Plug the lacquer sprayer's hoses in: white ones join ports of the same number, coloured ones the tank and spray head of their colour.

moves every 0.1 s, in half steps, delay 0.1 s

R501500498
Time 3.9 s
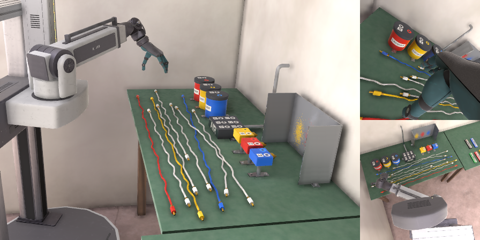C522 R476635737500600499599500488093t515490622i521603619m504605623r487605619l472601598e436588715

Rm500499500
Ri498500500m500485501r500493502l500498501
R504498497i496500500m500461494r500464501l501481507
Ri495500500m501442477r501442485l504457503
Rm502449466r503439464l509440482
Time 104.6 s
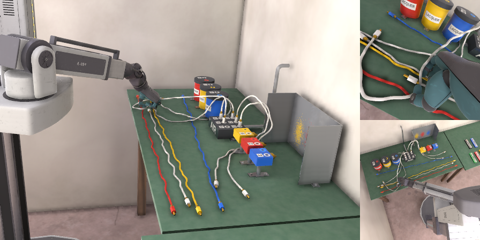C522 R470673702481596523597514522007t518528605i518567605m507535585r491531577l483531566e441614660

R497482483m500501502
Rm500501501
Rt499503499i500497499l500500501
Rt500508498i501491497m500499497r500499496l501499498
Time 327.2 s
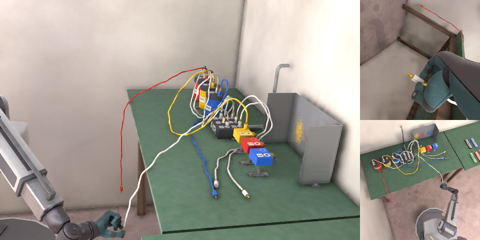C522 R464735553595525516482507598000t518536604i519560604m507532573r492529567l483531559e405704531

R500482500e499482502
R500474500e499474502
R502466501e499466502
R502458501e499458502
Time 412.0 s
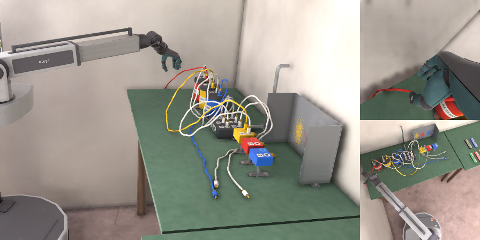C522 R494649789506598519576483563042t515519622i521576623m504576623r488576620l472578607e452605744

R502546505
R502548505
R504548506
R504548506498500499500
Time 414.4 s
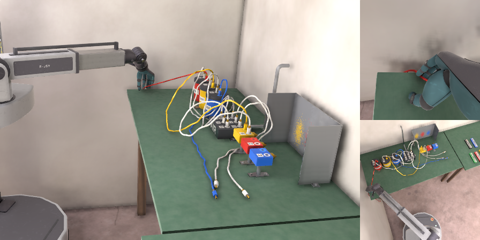C522 R454674786490600500537504593042t515519622i521574623m502578623r488576620l472578607e433622742

R445504493493482505500
R445502493496480504500i500502500m503496499
R447504494496480503500
R447506494496482503500i500504501
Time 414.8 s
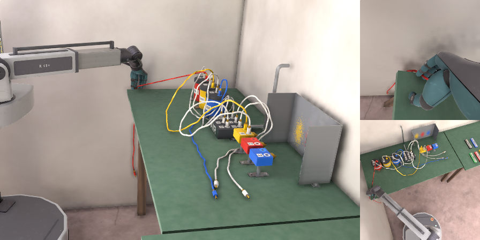C522 R445674783490599495525507596040t515519622i521573623m501575622r488576620l473577607e427622741

R459506497m505498501
R471508503498492504500i500505500
Rm505498501
Ri500506500
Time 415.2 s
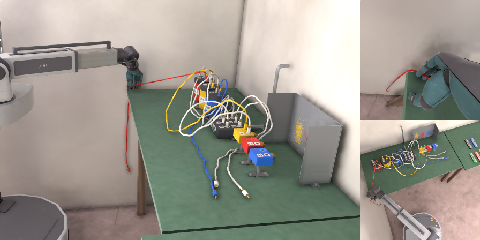C522 R441675783489599494521508597040t515519622i521573623m504575622r488576620l473577607e425622741

Ri500507500
hold
Ri500508500
Rm503499501
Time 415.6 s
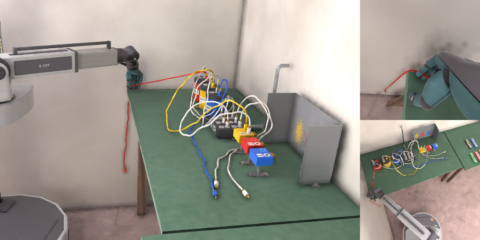C522 R441675783489599494521508597041t515519622i521574623m504576623r488576620l473577607e425622741

Ri499509500
hold
hold
Ri500508500
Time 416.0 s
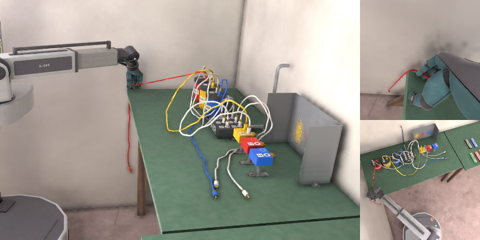C522 R441675783489599494521508597042t515519622i521575623m504577623r488576620l473577607e425622741

Ri500509500
R490502502
R477502497499494502500m503497499
R462504492499490502500
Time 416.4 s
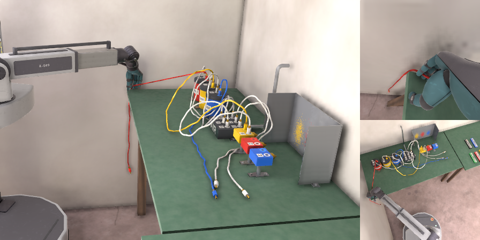C522 R440675782489599494520509598042t515519622i521575623m504577623r488576620l473577607e424622741

R455504482499488502500
R457506469499486502500
R471506461499484502500
R484506456499484502500m505499501
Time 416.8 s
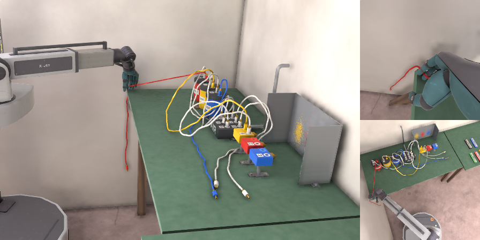C522 R435674776490599494514508599043t515519622i521579623m503575622r488576620l472577607e421622735

R497506456499484502500i501504500
R506506458499486502500m505500501
R513504457497488501500i500502500m505500501
R519502458499490502500i499502500
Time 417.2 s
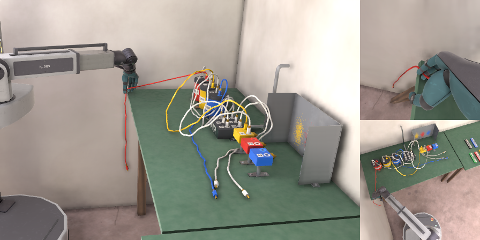C522 R437675767490599493505508600043t515519622i522579623m505575623r488576620l473577607e424622727

R526500457499490502500
R530500459500492500500i498501500
R532500458500494500500i498500500m501500500
R529500456500494500500i497499500
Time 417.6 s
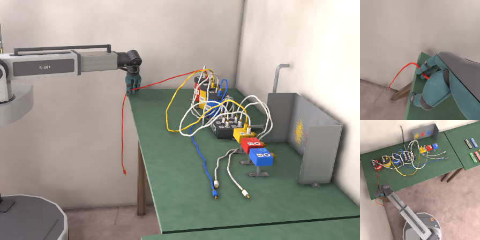C522 R442675758490599493500507600044t515519622i523580623m507576623r488576620l473577607e431622720

R528500454503496499500m500499500
R524498452504498500500i497498500
R520498452506500501500i497497500m499500500
R518500451506500501500i497497500
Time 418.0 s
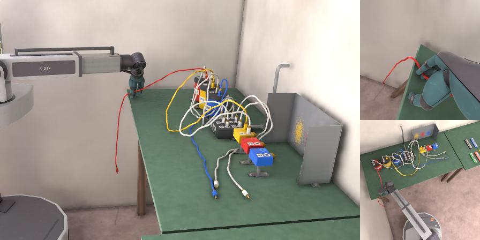C522 R447675749490599496497504600043t515519622i522579623m506575623r488576620l473577607e435623711

R518500451507500499500i497496500m499501500
R516498450507500499500
R516498450506500501500i498495499
R515500452506500501500i498495499m500502500
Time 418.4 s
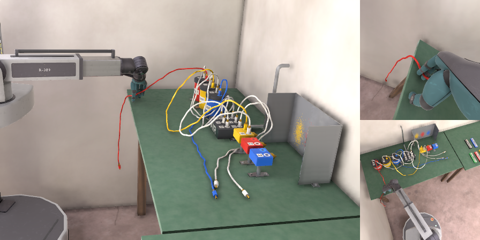C522 R451674738490599501497498600042t515519622i520579623m504574623r488576620l473577607e438624700

R515500456504500500500i499494499m500503500
R514498460504500500500
R509498473m501504500
Rm501505500
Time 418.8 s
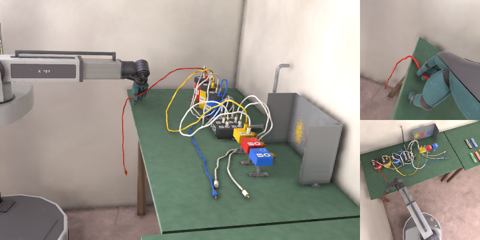C522 R453674731490599505497495600041t515519622i521577623m504574622r488576620l473577607e440625692

Ri499495500
Rm501505501
Ri499494500m501505501
Rm501505501
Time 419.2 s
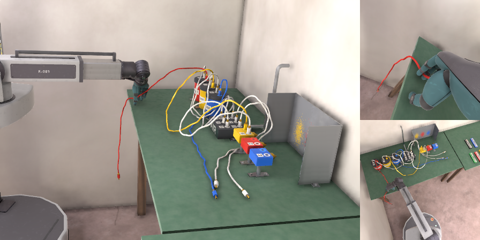C522 R453674731490599505497495600042t515519622i521576623m504575622r488576620l473577607e440625692

Rm501505501
hold
Rm501505501
Ri499497499
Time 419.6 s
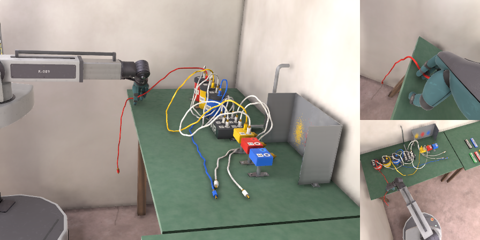C522 R453674731490599504497495600042t515519622i521573623m504578623r488576620l473577607e440625692

hold
Ri500500499
Ri500501500m500499500
Ri500502500m499498500
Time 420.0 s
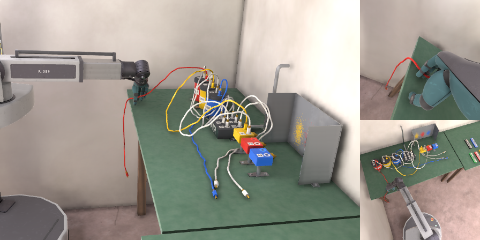C522 R453674731490599504497495600042t515519622i521572622m505580623r488576620l473577607e440625692

Ri500503501
Rm499497500
Ri500504500m500496499
Ri500504500
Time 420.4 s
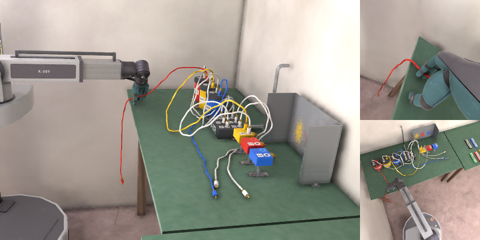C522 R453674731490599504497495600042t515519622i520573623m504579624r488576620l473577607e440625692

Rm500495499
Ri500505500
hold
Rm501495499
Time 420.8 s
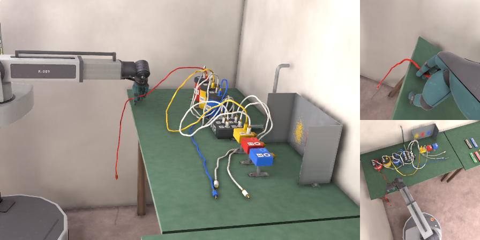C522 R453674731490599504497495600042t515519622i520574622m503578623r488576620l473577607e440625692

Ri501505501
Rm501494499
Ri501506501
hold
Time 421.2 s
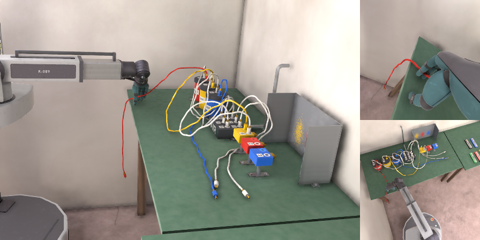C522 R453674731490599504497495600042t515519622i521575623m504577623r488576620l473577607e440625692

Rm500494499
hold
hold
Ri500506499m501494499
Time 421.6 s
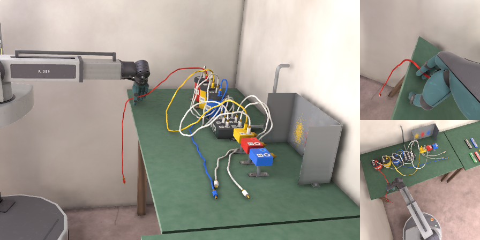C522 R453674731490599504497495600042t515519622i521575624m504577623r488576620l473577607e440625692

hold
hold
Rm500494499
hold
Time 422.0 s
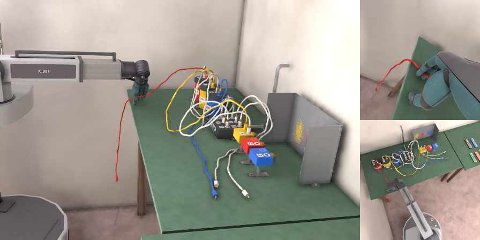C522 R453674731490599504497495600042t515519622i521575623m504577623r488576620l473577607e440625692

Rm500493498
Ri500507500
hold
hold
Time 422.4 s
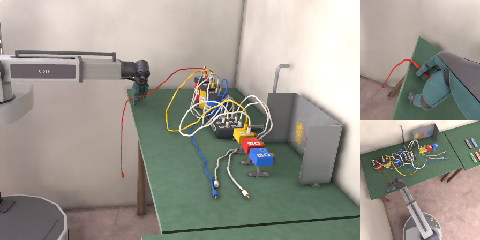C522 R453674731490599504497495600041t515519622i521575622m504576623r488576620l473577607e440625692

Ri500508501
hold
hold
hold
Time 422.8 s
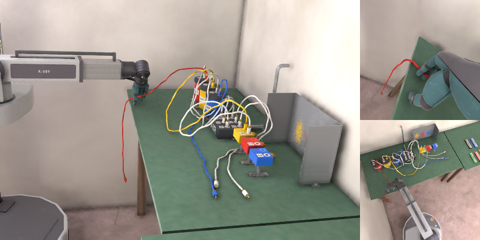C522 R453674731490599504497495600042t515519622i521576624m504576623r488576620l473577607e440625692

Ri500507499
hold
Ri500507499
hold
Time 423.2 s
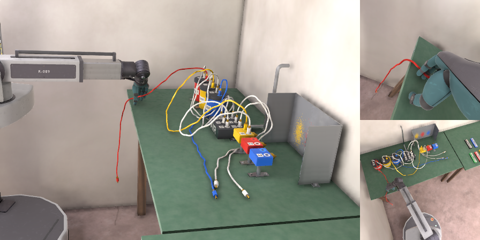C522 R453674731490599504497495600042t515519622i521576623m504576623r488576620l473577607e440625692

Rm501493499
hold
hold
hold
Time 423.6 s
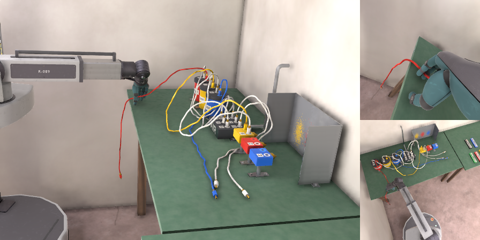C522 R453674731490599504497495600042t515519622i521576623m504576623r488576620l473577607e440625692

hold
hold
hold
Ri500508501
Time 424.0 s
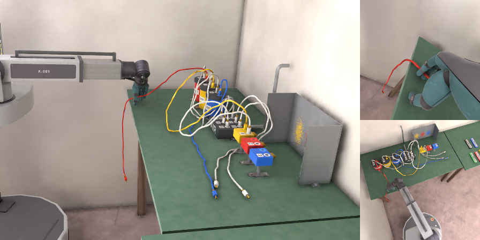C522 R453674731490599504497495600042t515519622i521576623m504576623r488576620l473577607e440625692

hold
hold
hold
Ri501506499
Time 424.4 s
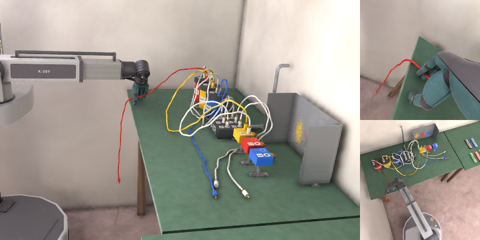C522 R453674731490599504497495600043t515519622i521577624m504576623r488576620l473577607e440625692

hold
hold
hold
hold
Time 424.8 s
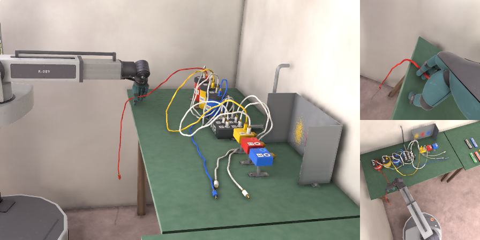C522 R453674731490599504497495600042t515519622i521576623m504576623r488576620l473577607e440625692

Rm500493498
hold
hold
hold
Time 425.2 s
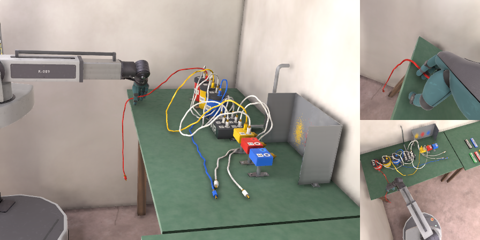C522 R453674731490599504497495600042t515519622i521576623m504576623r488576620l473577607e440625692

Ri500508499
hold
Ri499509500
hold
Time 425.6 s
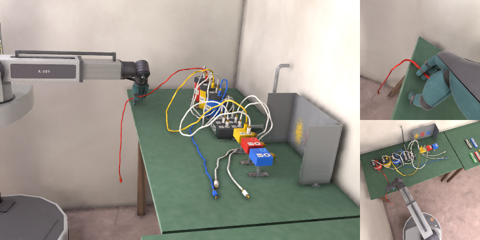C522 R453674731490599504497495600042t515519622i521576622m504576623r488576620l473577607e440625692

hold
hold
Ri500507500
hold
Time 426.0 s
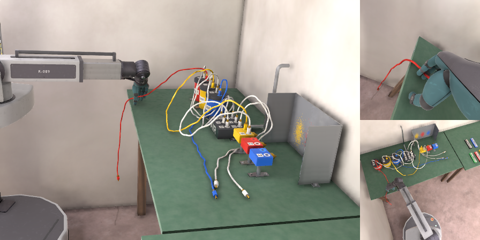C522 R453674731490599504497495600043t515519622i521577623m504576623r488576620l473577607e440625692

hold
Ri501507500
hold
Ri501506500m501493499
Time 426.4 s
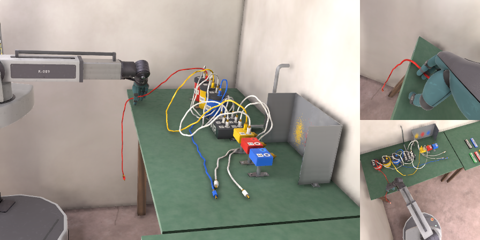C522 R453674731490599504497495600042t515519622i521577623m504576623r488576620l473577607e440625692

hold
hold
hold
hold
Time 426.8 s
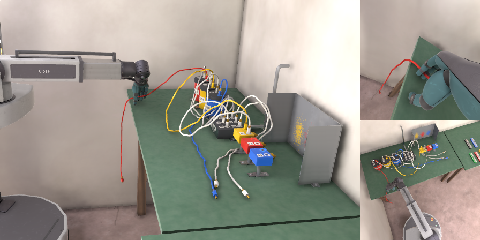C522 R453674731490599504497495600042t515519622i521576623m504576623r488576620l473577607e440625692

hold
hold
Ri500506501m500492498
hold
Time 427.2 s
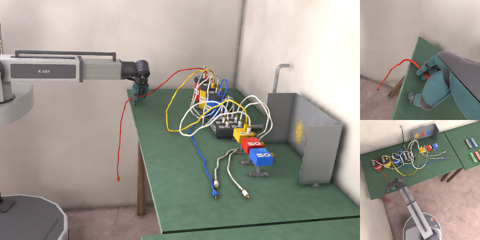C522 R453674731490599504497495600042t515519622i521576623m504576623r488576620l473577607e440625692

Ri499506500
hold
Ri500507499
Ri500506500m501494498
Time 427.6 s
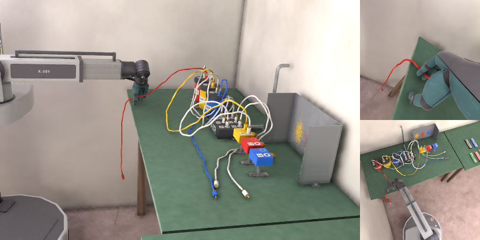C522 R453674731490599504497495600041t515519622i521576623m504575623r488576620l473577607e440625692

hold
hold
hold
hold
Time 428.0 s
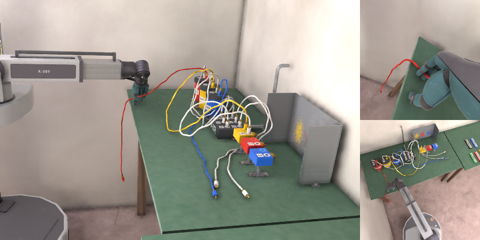C522 R453674731490599504497495600042t515519622i521577624m504575623r488576620l473577607e440625692

Ri500505499m501495499
hold
hold
hold
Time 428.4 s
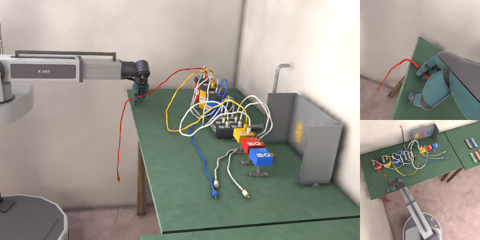C522 R453674731490599504497495600041t515519622i521576623m504575623r488576620l473577607e440625692

Rm500495499
hold
hold
hold
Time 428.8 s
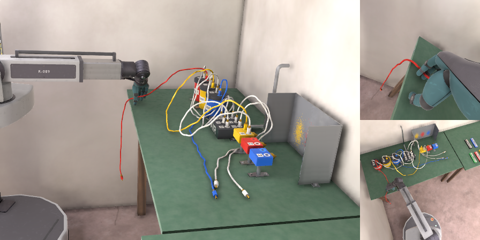C522 R453674731490599504497495600041t515519622i521576623m504575623r488576620l473577607e440625692

Ri500507500m501496499
hold
hold
hold
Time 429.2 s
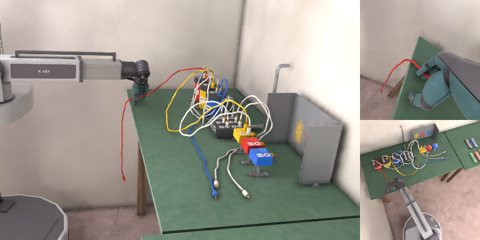C522 R453674731490599504497495600042t515519622i521576623m504576623r488576620l473577607e440625692

Rm500495499
hold
Ri499506501
hold
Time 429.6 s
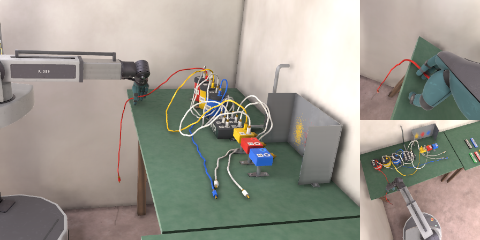C522 R453674731490599504497495600043t515519622i521577623m504576623r488576620l473577607e440625692

hold
hold
Ri500505499
hold
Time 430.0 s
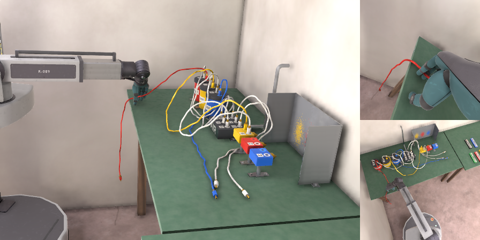C522 R453674731490599504497495600043t515519622i521578624m504576623r488576620l473577607e440625692

Ri500503499
hold
hold
hold
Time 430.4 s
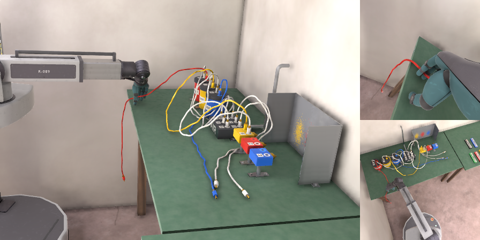C522 R453674731490599504497495600042t515519622i521576623m504576623r488576620l473577607e440625692

Rm501496500
hold
hold
hold
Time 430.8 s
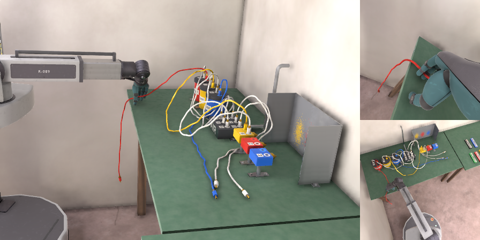C522 R453674731490599504497495600042t515519622i521576623m504576623r488576620l473577607e440625692

hold
hold
hold
hold
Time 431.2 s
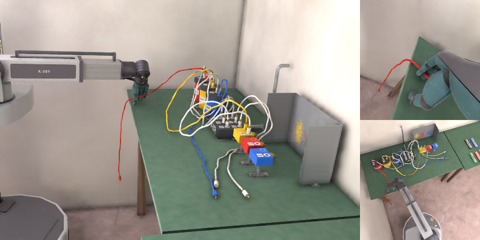C522 R453674731490599504497495600042t515519622i521576623m504576623r488576620l473577607e440625692

hold
Ri499505501
hold
hold
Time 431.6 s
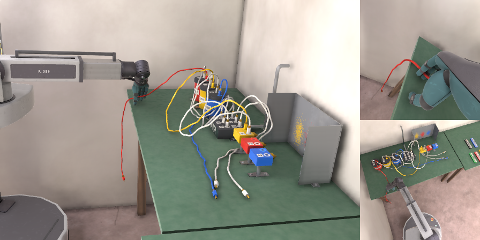C522 R453674731490599504497495600042t515519622i521577624m504576623r488576620l473577607e440625692

hold
Ri500506499
Rm501497499
Ri500505499
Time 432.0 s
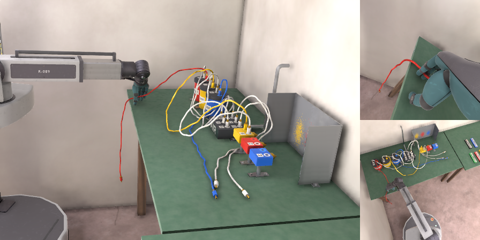C522 R453674731490599504497495600043t515519622i521577623m504577623r488576620l473577607e440625692

Ri499503499
hold
Rm500496499
hold
